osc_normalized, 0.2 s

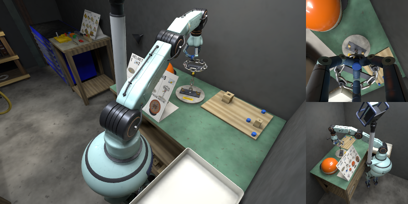R 310 605 263, 2 2 -100, 95 -31 2, 16, tips 0 -16 132, 13 7 131, -15 8 132. Base. Camera 144 -386 738, -7 75 -66, 100 9 -1

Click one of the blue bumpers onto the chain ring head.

[0.004, 0.001, -0.039, 0.000, 0.000, 0.000, 0.98, 0.000, 0.000, 0.000, 0.000, 0.000, 0.000, 0.000, 0.000, 0.000, 0.000, 0.000, 0.000]
